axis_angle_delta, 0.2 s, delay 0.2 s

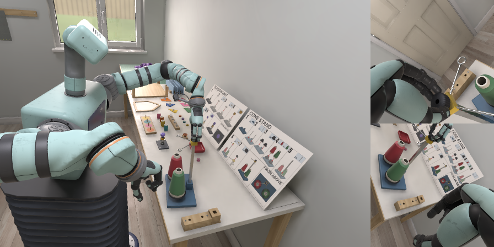R 331 -336 312, 0 0 -100, 69 72 0, 18, tips 13 18 104, 13 61 105, 5 37 62. L 470 -9 279, 1 1 -100, -17 99 1, 19, tips 14 -24 104, 20 -56 105, 5 -55 105. Base. Camera 377 -724 701, 7 89 -46, 100 -3 8

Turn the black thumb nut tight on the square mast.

right position: 0.0 -0.1 0.0; gripper: 1.8; thumb: 0.0 0.1 0.0; index: 0.0 0.0 0.0; middle: 0.0 0.0 0.0
left position: 0.0 -0.2 -0.1; rotation: -0.01 0.02 -1.00 38.9; gripper: 0.5; thumb: -0.2 -1.0 -0.3; index: 0.0 0.4 -0.1; middle: 0.0 0.4 -0.1
base: 0.0 0.0 0.0
